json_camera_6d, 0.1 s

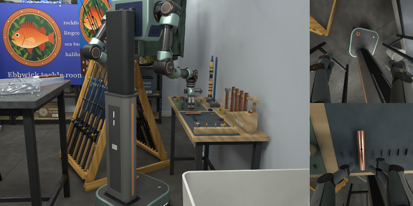R 244 33 1862, -1 97 22, 7 23 -97, 30, tips 0 -24 145, 12 23 146, -12 23 146. L -197 -65 1986, 8 100 2, 85 -6 -53, 126, tips 0 75 145, 12 -74 147, -12 -74 147. Base. Camera 496, 1 -97 -22
{"right": {"position": [0.244, 0.033, 1.862], "rotation": [0.998, -0.004, 0.070, 0.069, 0.225, -0.972], "gripper": 0.030, "thumb": [0.000, -0.024, 0.145], "index": [0.012, 0.023, 0.146], "middle": [-0.012, 0.023, 0.146]}, "left": {"position": [-0.197, -0.065, 1.986], "rotation": [0.523, -0.058, 0.850, 0.849, -0.059, -0.526], "gripper": 0.126, "thumb": [0.000, 0.075, 0.145], "index": [0.012, -0.074, 0.147], "middle": [-0.012, -0.074, 0.147]}, "base": [0.000, 0.000, 0.000]}

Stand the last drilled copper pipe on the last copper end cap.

{"right": {"position": [0.244, 0.033, 1.861], "rotation": [0.997, -0.005, 0.074, 0.074, 0.220, -0.973], "gripper": 0.030, "thumb": [0.000, -0.023, 0.145], "index": [0.012, 0.023, 0.146], "middle": [-0.012, 0.023, 0.146]}, "left": {"position": [-0.198, -0.065, 1.986], "rotation": [0.523, -0.059, 0.850, 0.849, -0.058, -0.526], "gripper": 0.126, "thumb": [0.000, 0.075, 0.145], "index": [0.012, -0.074, 0.147], "middle": [-0.012, -0.074, 0.147]}, "base": [0.000, 0.000, 0.000]}
